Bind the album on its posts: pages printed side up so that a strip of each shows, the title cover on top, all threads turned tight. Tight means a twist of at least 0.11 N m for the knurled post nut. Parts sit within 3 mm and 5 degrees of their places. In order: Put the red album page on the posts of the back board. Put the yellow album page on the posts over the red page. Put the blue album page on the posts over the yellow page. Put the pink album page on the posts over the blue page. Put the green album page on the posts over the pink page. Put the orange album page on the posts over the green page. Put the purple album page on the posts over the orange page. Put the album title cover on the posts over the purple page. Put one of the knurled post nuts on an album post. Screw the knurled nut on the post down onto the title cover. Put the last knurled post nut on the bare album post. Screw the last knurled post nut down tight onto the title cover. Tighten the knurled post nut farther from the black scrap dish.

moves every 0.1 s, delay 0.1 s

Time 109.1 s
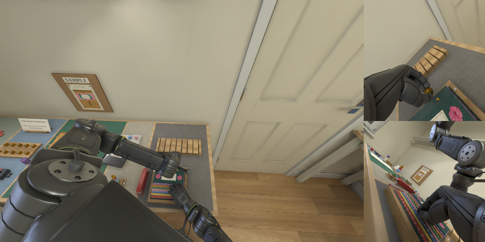C546 R487671308456576548449435557000t512536602i519540605m504541605r490541602l477544592e561624221 L494663337500600501487501401012t513474604i520449605m505450605r492465547l482465543e423586324 E533546

Rr500499500 L501501492m500505498r500499500
Ri500498499
Rt500503499
Ri499499499
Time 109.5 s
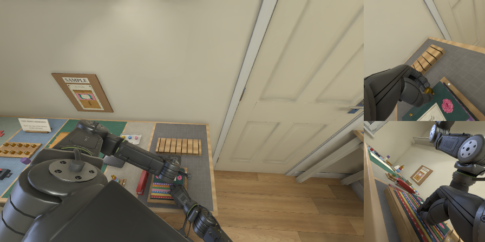C546 R487671308456576548449435557000t511536602i520538604m503541605r490540602l477540592e561624221 L494664334500600500487500401012t513474604i520449605m505450605r492464547l482465543e424587324 E533546

hold
Ri499500499
Rt500502499i500499499 L500500499
Ri500499499
Ri500500499
hold
Rt499502498
hold
Rt499499500i501502500m500498500
hold
L501500499t500488496
Rt500503499i500500499m500498499 L500502500
L500503501
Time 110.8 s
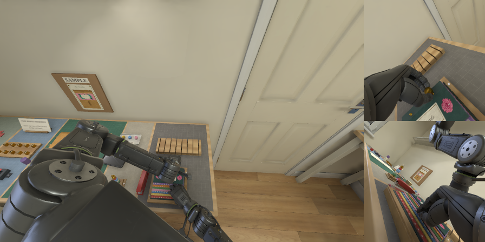C546 R487671308456576548449435556000t511534602i520538604m503540605r489540602l477540592e561624221 L494664334500600500487500401012t513474604i520449605m505450605r492464547l482465543e424587324 E533546

hold
Rt499500500i501502500 L500501500
hold
Rt500501499
Rt500503499i500501500
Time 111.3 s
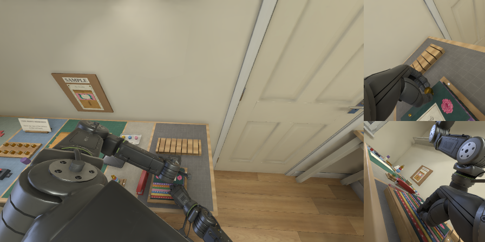C546 R487671308456576548449435556000t511535602i520538604m503541605r489540602l477540592e561624221 L494665334500600500487500401012t512474604i520449605m505450605r492464547l482465543e424588323 E533546

hold
Rt500500501i500502500 L500500499
L500502499
Rt500501500i500501500 L500504499
Rt500503499 L500505499
L500505499
L500504499
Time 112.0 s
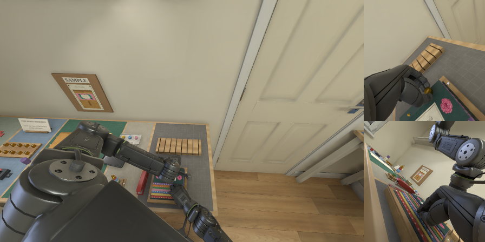C546 R487671308456576548449435556000t511535602i519538604m503541605r489540602l477540592e561624221 L494666334500600500487500401012t512474604i520449605m505450605r492464547l482465543e424588323 E533546

Rt500502499 L500504499
Rt499499500i501502500 L500504499
L500503499
hold
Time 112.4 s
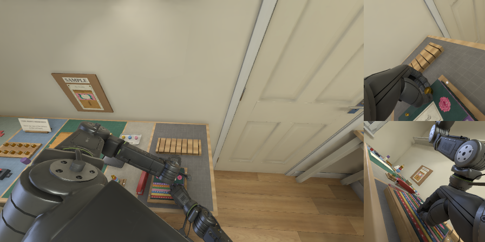C546 R487671308456576548449435556000t511535602i519538604m503541605r489540602l477540592e561624221 L494667334500600500487500401012t512474604i520449605m505450605r492464547l482465543e425589323 E533546

Rt500503499i500500499
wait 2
Rt500499500i501502500 L500501500500522500500
L501501500500544500500
L501501499500562500500e476466505
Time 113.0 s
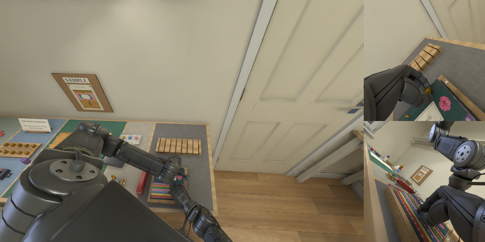C546 R487671308456576548449435556000t511535602i520538604m503541605r489540602l477540592e561624221 L494668335500600500478500403011t512474604i520450605m505451605r492464547l482465543e424588323 E533546

Rt500502500i500501500 L500501499500570500500
Rt500503499 L500500498500573500500
L500500497500574499500e503462519
L501499496499574498500
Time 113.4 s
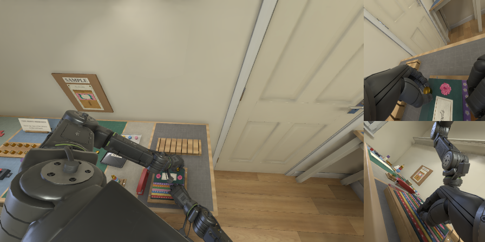C546 R487671308456576548449435556000t511535602i519538604m503541605r489540602l477540592e561624221 L495668334499600500419499442011t512474604i520450605m505451605r492464547l482465543e418578325 E533546

Rt500499500i501502500 L501499497500574498500
L501497500500572498500e564454541
Rt500501500 L500496501501571499500t505487497i500501500e565465533
Rt500503500i500501500 L498497502501572501500i500501500m500503499e557481522
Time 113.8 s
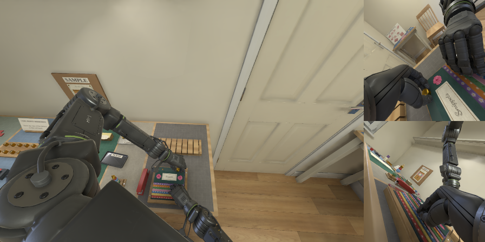C546 R487671308457576548449435557000t511535601i520538604m503540605r489540602l477540592e562624221 L496669333502600500401502516011t512476604i519454604m505451605r492464547l482465543e429566335 E533546

L497498501500571503500t501485496m500501500e546497513
Rt500503499 L497499501500554503500t497486496i500503499
L497499501500533503500t495486496
Rt500499500i501502501
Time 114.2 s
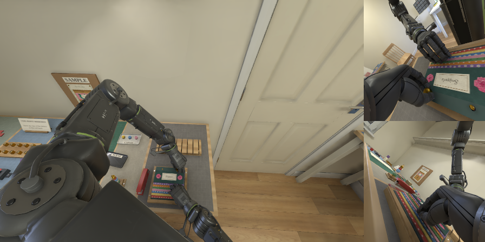C546 R487671308456576548449435557000t511535602i519538604m503541605r489540602l477540592e561624221 L495668333502600500433501574010t516475605i520452605m505451605r492464547l482465543e443562340 E533546

Lt496488496i499505498m500503499
Lm500504498
Lm500505498
L501499499500498500500t498492497i499504498m500504498
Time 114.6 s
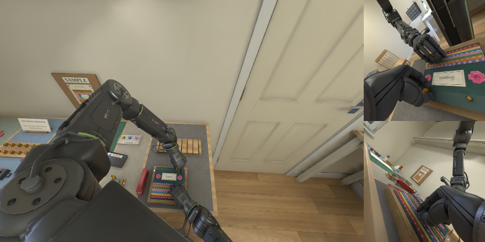C546 R487671308456576548449435556000t511535602i520540605m503541605r489540602l477540592e561624221 L494668334500600500439500580010t514473604i520452605m505449606r492464547l482465543e445562341 E533546

Ri499499499 L501498500500480500500t499497499i499502499m500502499e477504494
Rt499500500 L501498501500459500500t500501500i500499500m500499500e461506489
L501497501501441500500
L501497501500432500500t500501500i500498500m500498500
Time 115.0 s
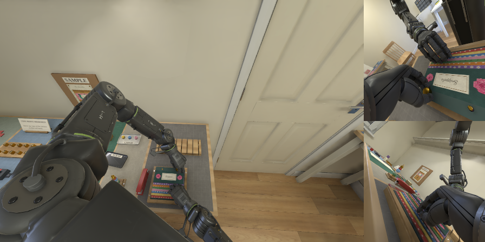C546 R487671308456576548449435556000t511535602i520540604m503541605r489540602l477540592e561624221 L494668334500600500422500563013t514475604i520451605m506448606r492464547l482465543e440563340 E533546

L501497500500428500500t500502500i500498500m500498500
Rt499501500i499498499 L501498500500427499500t501504500i500496500m500496500
Rt499503499i499497499 L500499499500427499500e469521481
L498499499500427500500t501502499
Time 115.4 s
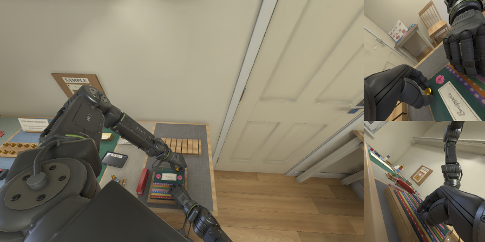C546 R487671308456576548449435556000t511535602i519540604m503541605r489540602l477540592e561624221 L495668334501600500400501492020t514479605i520447605m506445606r492464547l482465543e429564336 E533546

Rt499500501i500499500 L496500498500427501500
L496500499500427501500
L498500498500427501500t499498500i500499500m500499500r500500501l500500502e518535495
Rt500503499i499497499 L499500497500429500500t498499500i499501500m500504499r500502508l501502507
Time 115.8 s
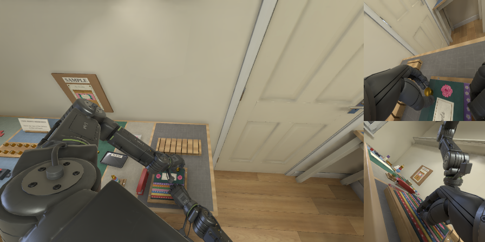C546 R487671308456576548449435557000t510536602i520540605m503541605r489540602l477540592e561624221 L495668335500600499435500424023t515480604i521445605m506444606r492464547l482465543e424572331 E533546

L499499497501447500500t498496500i499503500m500505499
Ri498497498 L499499497501472501500
Rt499499500i499498499 L500500497501508501500t500497501l500500502e499496502
Ri499499499m500498499 L501500498501540501500t500497500
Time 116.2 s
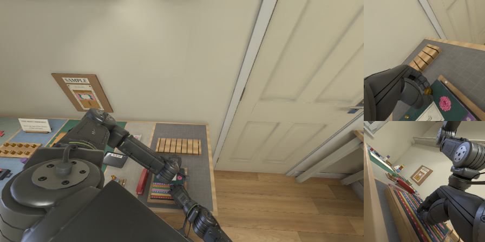C546 R487671308456576548449435556000t510536602i519539604m503541605r489540602l477540592e561624221 L494668334500600500482500402016t513477604i520448605m506448605r492466555l482467550e430581330 E533546

L501500499500563500500t500497500
L500500499500575500500t500494498i500502499m499503499e477466502
Rt500502499i499497499m501497499 L499500499500580500500t501485495i499507498m499507497r500500498l500500498
L499499498500582499500t502477491i499510496m499511495
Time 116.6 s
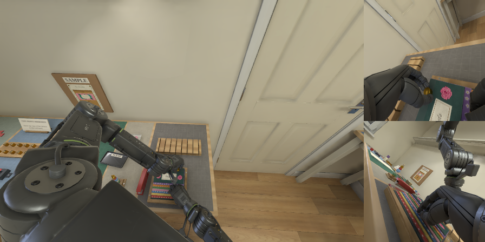C546 R487671308456576548449435556000t510536602i519540604m503541605r489540602l477540592e561624221 L495668334500600500428500430014t514476604i520449605m505449605r492466555l482467550e425575331 E533546

Rt500499500i499498499m501498499 L499499499500582499500i499509497m500509496r500500497l501500498
L499498499500582499500t500479492m500509496l501500498
L500497500500583499500r500500498e542483521
Rt500503499i500497499m500497499 L500497500500583500500t499481493r500500498l500500498e539497515
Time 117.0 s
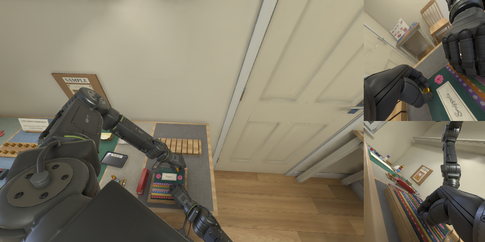C546 R487671308457576548449435557000t510536602i518540604m504541605r489540602l477540592e561624221 L495669334501600501400501510010t515474604i520452604m505451604r492466552l483467547e428565335 E533546

L499497500500583501500t498482494i499505499m500506498r500500498l500500498e536513509
L498498500501577503500t497487496i499503499m500504499e533519505
Rt499499501i499499500m500498500 L498498501501539503500t499495498i500501499m500501499r500499500l501500500
L499498501500491502500t500501500i500500499m500500499r500500501l500500501
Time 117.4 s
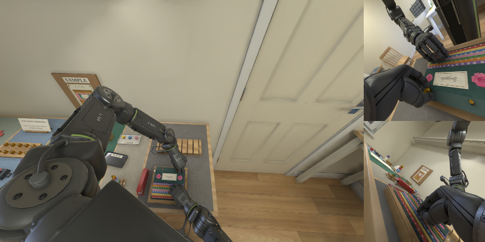C546 R487671307457576548449435557000t510536602i519539604m503541605r489540602l477540592e561624221 L495668333502600500441501581011t516474604i520451605m505451605r492467550l482467545e439566338 E533546

L499498500500452501500t500502500i500500499m500500499
Rt500501500i499497499 L499498499500430500500t500502500i499500500m500499499l500500501
Rt500502499i500496498m500497498 L500498499500422500500t500502500i500499500m500499499
L501498500499419499500t500502500i500498500m500499499
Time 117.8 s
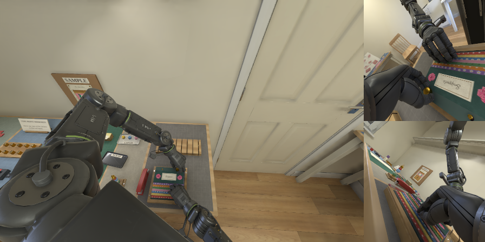C546 R487671308456576548449435556000t510536602i518540605m503542606r489540602l477540592e561624221 L495668334499600501413499549015t516477604i520449604m505448604r492467551l482467547e433567337 E533546

L501498500500418498500e492495498
Rt500499500i499499499m501497499 L500498500500418498500e483515489
L497500500500418501500e479534481
L494501499499418502500t500497499
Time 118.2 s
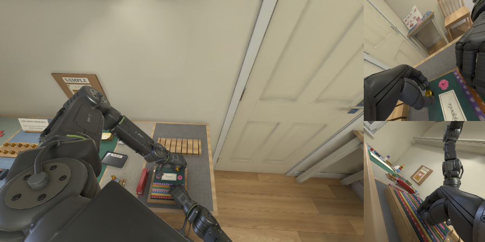C546 R487671308456576548449435556000t510536602i519539604m503541605r489540602l477540592e561624221 L496667334503600500406503465021t516481605i520448604m505448604r492467551l482467547e429564335 E533546

L493501498499418503500t500496499
L495501497499421502500t497498500i500499501m500499501r500500504l500500503e522540494
L497500496500441501500t497498500i500498501m500498501
L499499496501468501500t498491499i499501500m500502500r500499502l500500502
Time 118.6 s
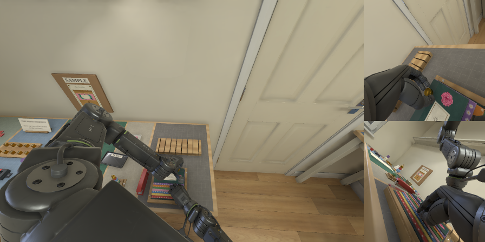C546 R487672308456576548449435557000t510536602i519539604m503541606r489540602l477540592e561624221 L495668335501600499465500406019t514479604i520447605m505447604r492467553l482467548e428577331 E533546

L499499497501506501500t501483495i499507498m499507498r500499498l500500498
L500500499501539500500t500500501i500500501m500500501r500500501l500500501e483482501
L500500500500563500500t500498500i500499500m500500501l500500501
L500500499500575500500t500489497i499504499m500504498r499500500l501500500
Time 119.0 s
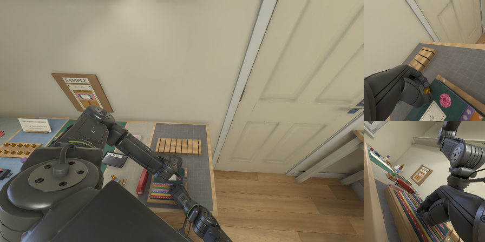C546 R487671308456576548449435556000t510535602i519539604m503541606r489540602l477540592e561624221 L495668334500600500461500408015t514475604i520448605m505448605r492466554l482467549e429579331 E533546

L499500498500580500500t501479492i499509497m500508496r500500497l501500498
L499499498500582500500t501478492i499509497m500508496r500500497
L500498499501583499500t500478491i499508497m500509496r500500498l500500498
Rt500501500 L500497500500583499500t500480492m499510496r500500498l500500498
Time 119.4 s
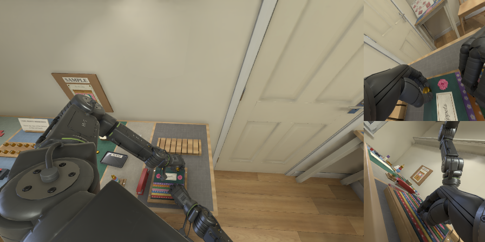C546 R487671308457576548449435556000t510535602i519539604m503541606r489540602l477540592e561624221 L495668334499600500406499467010t515473604i520451604m505449604r492467553l483467548e424569332 E533546

Rt500503499i500497499m500497499 L500497500500583499500r500500498e543483521
L500497500500583500500i499506498m499508496r500500498l500500498e540497515
Rt499500500i500498500 L499497500500583501500t498481493i499504499m500505498r500500498e534513508
Rt500499500m500498499 L498498500501580502500t495483494i500503499m500503499r500500498l500499498e532521504
